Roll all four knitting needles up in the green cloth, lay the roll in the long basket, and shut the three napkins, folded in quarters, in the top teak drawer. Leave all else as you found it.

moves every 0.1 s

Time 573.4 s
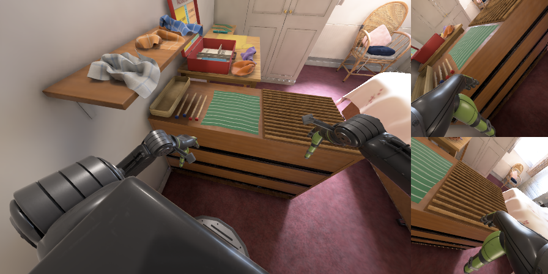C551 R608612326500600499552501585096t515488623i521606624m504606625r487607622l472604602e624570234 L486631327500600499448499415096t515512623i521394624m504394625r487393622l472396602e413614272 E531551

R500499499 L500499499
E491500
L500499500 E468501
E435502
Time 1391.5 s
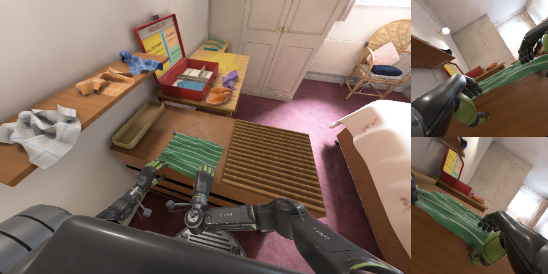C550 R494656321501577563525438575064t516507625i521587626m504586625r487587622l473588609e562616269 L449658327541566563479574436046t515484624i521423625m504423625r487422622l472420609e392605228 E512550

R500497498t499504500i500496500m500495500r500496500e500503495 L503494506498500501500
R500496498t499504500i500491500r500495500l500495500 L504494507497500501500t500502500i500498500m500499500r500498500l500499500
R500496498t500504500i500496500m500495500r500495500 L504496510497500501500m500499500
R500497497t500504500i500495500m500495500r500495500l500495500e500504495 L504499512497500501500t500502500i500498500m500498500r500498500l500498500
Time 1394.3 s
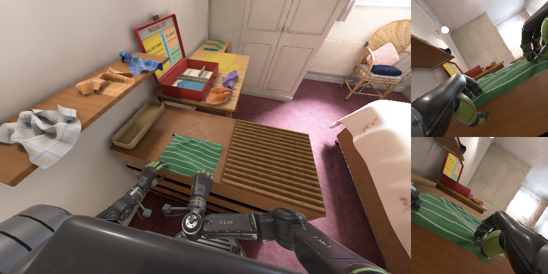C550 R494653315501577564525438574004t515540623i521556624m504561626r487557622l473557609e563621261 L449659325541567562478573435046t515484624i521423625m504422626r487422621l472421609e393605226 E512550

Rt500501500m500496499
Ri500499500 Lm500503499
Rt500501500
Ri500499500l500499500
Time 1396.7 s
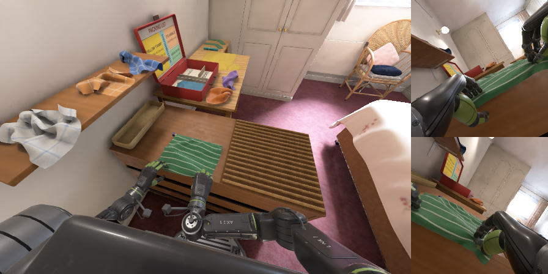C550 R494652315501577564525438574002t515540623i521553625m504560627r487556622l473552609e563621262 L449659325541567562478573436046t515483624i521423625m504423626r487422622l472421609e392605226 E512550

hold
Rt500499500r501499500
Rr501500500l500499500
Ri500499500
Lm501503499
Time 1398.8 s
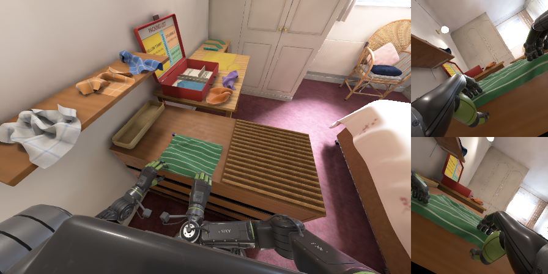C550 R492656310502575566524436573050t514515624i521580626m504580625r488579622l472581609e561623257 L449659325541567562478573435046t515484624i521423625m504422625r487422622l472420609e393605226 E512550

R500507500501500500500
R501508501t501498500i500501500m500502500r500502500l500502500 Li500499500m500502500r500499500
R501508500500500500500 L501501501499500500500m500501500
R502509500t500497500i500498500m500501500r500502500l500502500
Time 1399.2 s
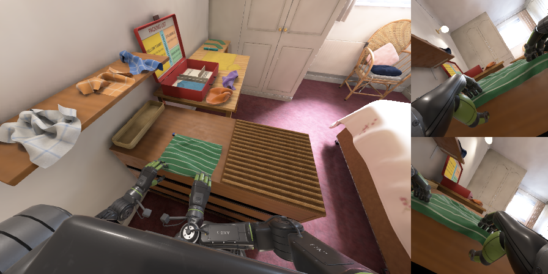C550 R492658310502573568524434571058t515513624i521587625m504585625r488582622l472584609e561624256 L449659325541567562478573435047t515484624i521422625m504422625r487421622l472420609e392605226 E512550

R501509501t500498500i500495500m500498500l500501500
R501507501i500492500 L501500502499500501500t500501500l500499500
R501505501i500489500m500495500 L501500503
R501505501i500487500m500495500 L502500503m501501500
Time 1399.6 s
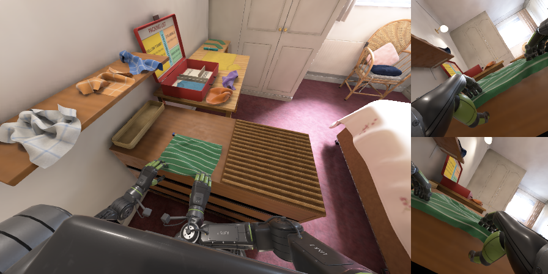C550 R492659311502573568524433570061t515511624i521590625m504585625r488583622l472585609e560624256 L449659325540568561478572434048t515485624i521422625m504422625r487421622l472419609e392605226 E512550

R502505503i500486500m500495500 L502501504499500500500
R502504504i500485500 L502500505i500499500m500500501r500499500
R503503505i500493500m500495499 L502500505
R503503506i500499500 L503500505499500500500t500501500m500500501l500499500
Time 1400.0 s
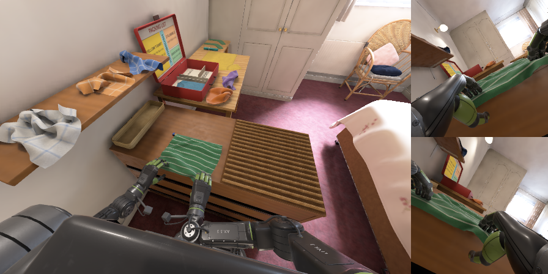C550 R492659312502573568524434571054t515511624i521578625m504583625r488583622l472585609e561624256 L450659327540568561478572434049t515485624i521421625m504421626r487420622l472419609e393606227 E512550

R503503506 L502500504
R503504505i500501501m500497501 L502500503499500501500
R503504503499500500500 Lm499500499
Ri500501501 L501500502
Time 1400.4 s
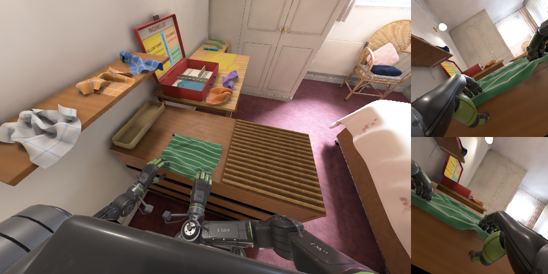C550 R493659313502573568524433571056t515511624i521580626m504583625r488583622l472585609e561623257 L450659328540569560477571433050t515486624i521421625m504420625r487420622l472418609e393606227 E512550

Ri500501500 Lm499501499
Ri500501500m500495500 L501500501
Lm500501500
R502503502i500501499
Rm500494500r500500499 L501500501
Ri500501500 L501501502
hold
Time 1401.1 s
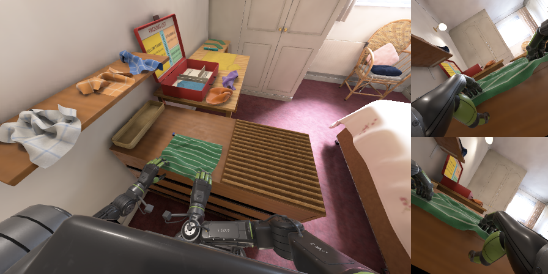C550 R493659313502573568524433571056t515511624i521582625m504583625r488583621l472585609e561623257 L450659328540569560477571433050t515486624i521421625m504420625r487420622l472418609e393606228 E512550

Rm500494500
Rr500500501 Lm501501500
hold
hold
Rm500493500 Lm500502501r501500499
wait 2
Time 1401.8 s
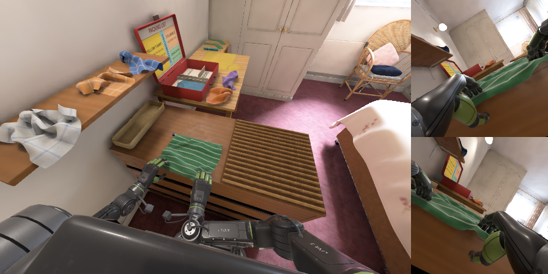C550 R493659313502573568524433571056t515511624i521582626m504583625r488583622l472585609e561623257 L450659328540569560477571434050t515486624i521421625m504420626r488420621l472418609e393607228 E512550

L501500500499500500500
Lr499500501
L501501501
Lm499503499
hold
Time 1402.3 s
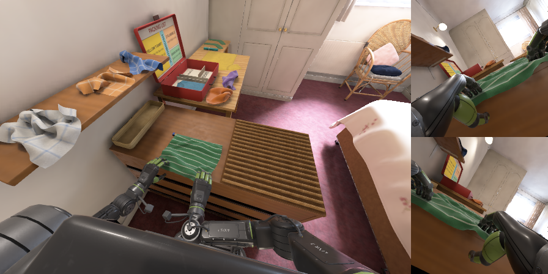C550 R493659313502573568524433571056t515511624i521582626m504583625r488583622l472585609e561623257 L450659328540569560477571433050t515486624i521421625m504420626r487420622l472418609e393606228 E512550

hold
Rm499493500
hold
Lm500503499
hold
Rm500492499 Lm500504499
hold
Lr501500499
hold
hold
Lm501504500
Lr499500501
hold
Lm500504500
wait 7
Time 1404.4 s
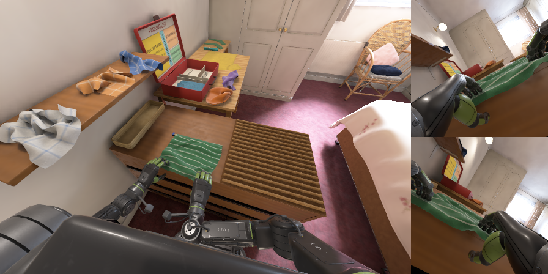C550 R493659313502573568523433571056t515511624i521582626m504582625r488583622l472585609e561623257 L450659328540569560477571433050t515486624i521421625m504420625r487420622l472418609e393606228 E512550

R502503502500500500500t500503500i500499500m500497500r500494500l500494500 L501501501501500499500t500496500i500502500m500502500r500506500l501506500
R502503503502500499500t500508500i500496500 L502501501503500499500t501492499i500504499m500503499
R501503503503500499500m500498500 L502501501504500499500r500506500l500505500
R501502504504500499500t500507500i500496500m500497500r500495500l500497500 L502501501505500498500t500494499i500504500m500503500r500506499l500503500
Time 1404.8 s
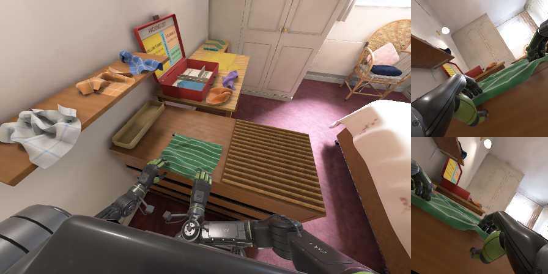C550 R493659314503570572522429567047t515518624i521579626m504581625r488580622l472579609e560623257 L451659328541565564479575437040t516479624i521425624m504423625r487423622l473424609e394607228 E512550

R500502504505500498500t500505500i500496500m500495500r500494500l500497500e495498504 L501501502505500498500t500496500m500503500l500503500
R500501504505500498500t500505499i500496499m500495500r500493500l500496500 L501501503505500498500t500497500i500503500m500503500r501506499
R500501504505500499500t500504499i500495499m500495500r500493500l500496500 L501501502505500498500t500497500i500503500m500503500r501506500l500503500
R500501504504500499500t500504499m500495499r500493500l500496500 L501501502505500498500t499503500i500499500m500499500r501500500l500499500
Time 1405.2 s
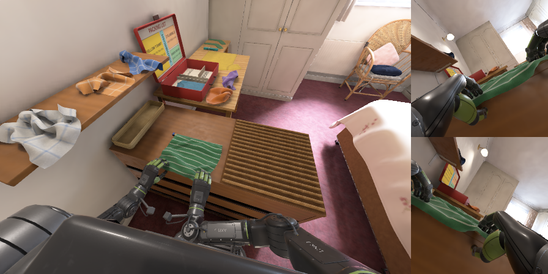C550 R493659315506563577520423561036t515524624i521574625m504576625r487575622l473574609e558623258 L451659329543558569481580444033t516475624i521428625m504425625r488427622l473428609e395609230 E512550

R500502503503500499500i500497500m500496500l500497500 L502501502504500499500t499504501i500499501m500502501r500500499l500497500
R501502503503500499500t500503500r500498499l500498500 L502501502503500499500r499500500
Rt500495501i500500501r500500499l500503500 L501500501502500499500m500502500
Ri500501501 Lm500502499
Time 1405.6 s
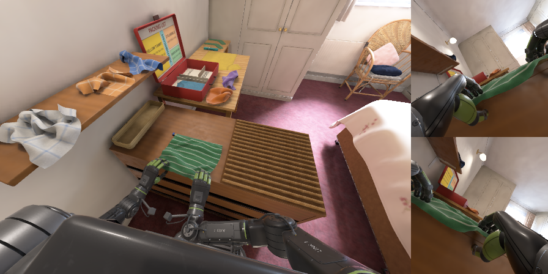C550 R492659316507560580519421558035t515524624i521573625m504574625r487574621l473574609e557623258 L451660329544555571482583447038t515479625i521427626m504426626r487426622l473425609e396610231 E512550

L501500501r500501500
Lr501501500
Rm500497500r501499500 Lm499503500
hold
Rm500496500
Rr500499500
Lm500503499
Lr500501499
Rm500495499
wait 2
Lm501503500
Rm501495499r499499500 Lr499500500
Lm501503499
Rm500494499
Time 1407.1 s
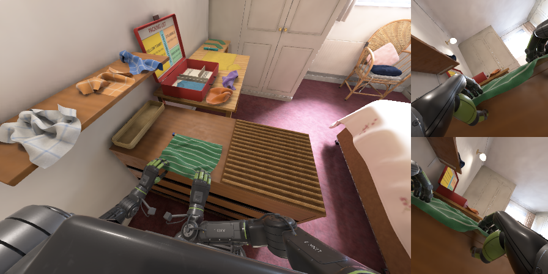C550 R492659316507560580519421558038t515521624i521573626m504574625r487573621l473575609e557623258 L451659330544555571483583447037t515479625i521427626m504427625r487427621l473425609e396610231 E512550

Rm500494499 Lr500500501
hold
hold
Rm500494499 Lr501500500
Rr501499500 Lm499503500
hold
hold
Rm500493499
hold
hold
R501502501
hold
Rr499500500
Rm500493498
Lm500504499
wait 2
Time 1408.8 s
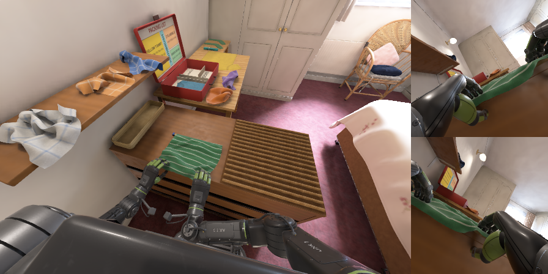C550 R492658316507560580519421558037t515521624i521573626m504573625r487573622l473575609e556623258 L451659330544554571483583447037t515479625i521427626m504427625r488426622l473425609e396610231 E512550

R501502501498500501500t500501500i500499499m500493498r501500500l500499500 L501500502498500501500m501503499
R501501501496500502500i500498499m500496499r501497500l500496500 L501500502496500502500t500501500r500499500l500499500
R501500502495500502500t500505499i500496499m500497499r500494500l500493500 L501500503494500502500m500502500
R501500502494500502500t500508499i500495500r500494500l500495500 L502499504493500502500i500499500m500501500
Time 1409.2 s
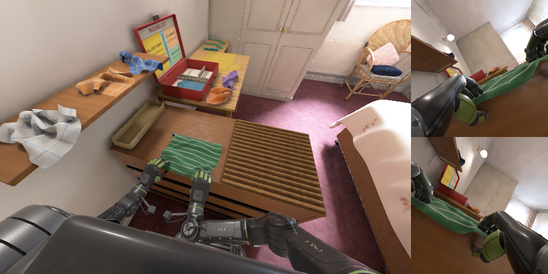C550 R492658317505563577520424561032t515524624i521570625m504572625r487571622l473570609e557623258 L451659330543559568481580443038t515480625i521427626m504427625r488426622l473424609e396610231 E512550

R501500502494500502500t500508499 L502500504492500502500m500501500
R501500502493500502500t500504500m500498500r500498499l500498500 L502500504492500503500t500501500m499500500l500499500
R501500502493500502500t500495501i500502500m500499501r500500499l500504500 L502500503492500503500
R501500502494500502500t500496501i500501500m500501501r500498500l500502500 L501499503492500503500t501500500i500501500m500502500r500501500l500501500
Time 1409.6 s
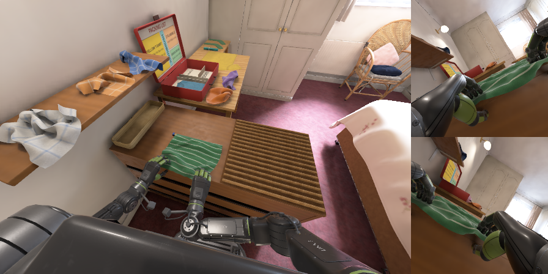C550 R492657317504570572522430567030t515526624i521569625m504572625r487571621l473571609e559623259 L452659331540568561478572434040t515480625i521426626m504425625r488425622l473423609e395608230 E512550

R501499503494500502500t500496500i500501500m500497500r500499500l500503500 L501499503491500503500t500499500m500503500l500501500
R501499503494500502500t499500500m500499500r500496500l500498500 L501499503491500503500t500498499i500502499m500501500r500505500l500505500
R501499502495500502500t500505500i500498500m500498500r500495500l500497500 L501499502491500503500t500493499i500504499m500501500r500506500l500506500
R502499501495500502500t500507499i500497499m500498499r500498500 L501499501490500503500t500499500i500501500m500499501r500504500l500503500
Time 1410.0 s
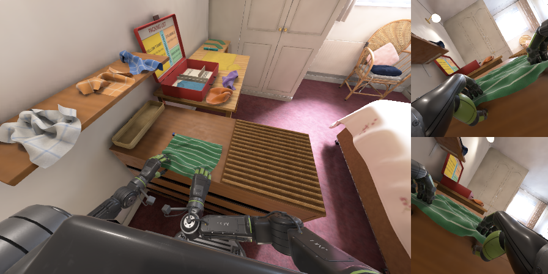C550 R492657317502575566524435572027t515528624i521569625m504571626r487570622l473569609e560622259 L452658332537576553475563426033t515476624i521429625m504426625r488427622l473429609e394608229 E512550

R502498502494500502500t501507498i500497499l500498500 L501499501489500503500t500497500i500502500m500501500r500502499l500502500
R501498502494500502500t500505499i500497500m500498500r500498499l500498500 L501499502490500503500t501495500i500504500m500502500l500502500
R501498501495500502500t500502500 L502498502491500503500t501494499
R501498501496500502500e503498504 L501498502491500502500t500495499i500503500m500503500r500501500l500502500
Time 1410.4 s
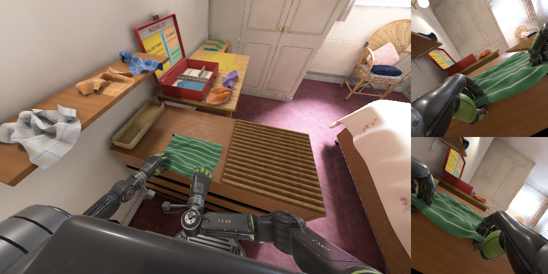C550 R492656317500580560525442577020t515533623i521565625m504570625r487568621l473567609e562622259 L452657332534584542473551419029t515474624i521432625m504426625r488428621l472431609e396609228 E512550

R501498501497500502500t500502500i500499500m500497500l500498500 L501499502492500502500t500495499i500503500m500504500l500502500
R501499501497500501500i500498500 L501499501494500502500l500502500
Rm500497499l500498500 Li500502499l500502500
Rt500499500i500499500l500498500 Lt500495499m500505499
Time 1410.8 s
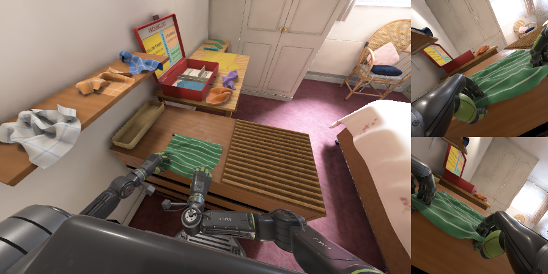C550 R492655317499581558526444579018t515533623i521563625m504569625r487568621l473564609e562621260 L452656332532587537472546416026t515472624i521436624m504426625r488428622l472433609e396610228 E512550

hold
Ll500501500
Ri500501500
Rt500499501r500501500
hold
Rt500499500i500501500m500499500
Rt500499500
hold
hold
Rt500499500
hold
hold
Rt500501500m500498500
Rt500502500i500499500
hold
hold
Rt500499500
Ri500501500
hold
hold
Rt500499500
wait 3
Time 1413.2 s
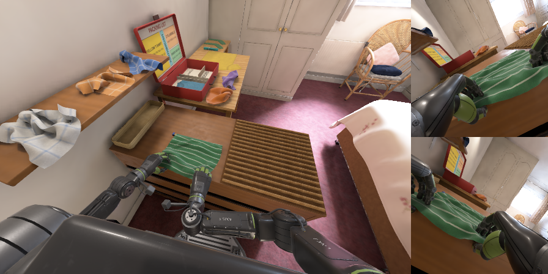C550 R492655317499581558526444579021t515531624i521565625m504569625r487569621l473564609e562621260 L452656332532587537472546416026t515472624i521436624m504426625r488428622l472434609e396610228 E512550

Rt500501500
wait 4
Rt500499500
hold
hold
R501500500501500500500t500501500i500499500 L501502500502500499500
R501501499503500500500t501506499i500497500m500497500 L500502499505500498500
R500501498504500499500 L500502497507500498500
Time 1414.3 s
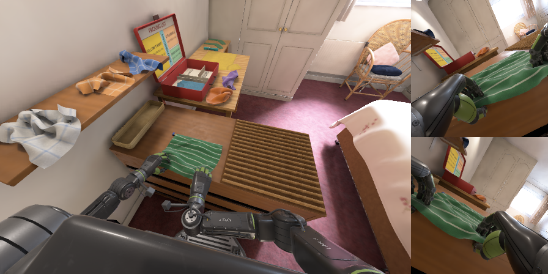C550 R492655317500580560526442578019t515532624i521564625m504568626r487569621l473564609e562622260 L452656331533585540472549418025t515471623i521436624m504428625r488428621l472434609e396609228 E512550

R499501498504500499500m500497499 L500502497508500498500
R499501498505500499500t500503500i500499500m500496499l499499500 L499502497509500497500
R500502498505500498500i500499500 L499501496510500496500i500501500
R500501498505500498500t500502499i500498499l500498500 L499501496510500497500
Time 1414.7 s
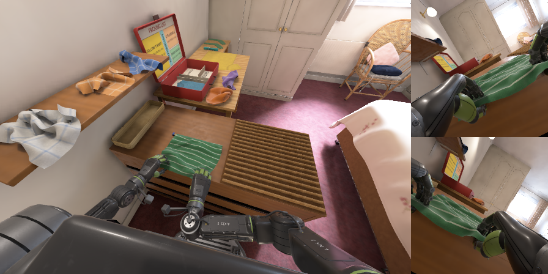C550 R491655318502575566524436573013t516537623i521562625m504568626r487569621l472563609e560622261 L450656332537578551475561425020t515468623i521436624m504431624r488428621l472434609e393606229 E512550

R500501498505500499500t500502499m500496499 L500500497509500497500t500498500m500501500l500501500
R500501498505500499500 L500500498508500497500t500497500i500502500m500502500r500501500
R500501498504500499500t500502500i500498500m500496499l500499500 L500500498507500498500t500496499e497498504
R500500498503500499500t500501500 L500500498505500499500i500502500m500502500l500501500
